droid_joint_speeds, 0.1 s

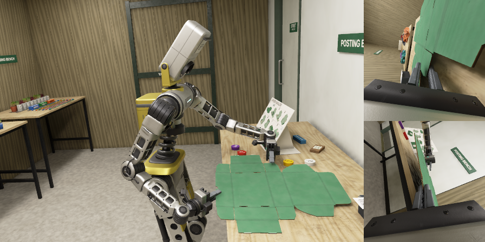R joints -36 -2 19 97 111 -77 -18, 248 -148 829, 61 79 5, 12 -16 98, 3. L joints 36 31 -43 61 119 -71 -5, 488 109 868, 1 -94 -35, -4 34 -94, 20. Torso joints 467. Base. Camera 420 -1306 1476, -25 93 -25, 97 24 -8

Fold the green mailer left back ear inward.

[0.00, 0.00, 0.00, 0.00, 0.00, 0.00, 0.00, 1.00, 0.00, -0.02, 0.01, -0.05, 0.03, -0.03, -0.01, 1.00, 0.000, 0.000, 0.000, 0.00]
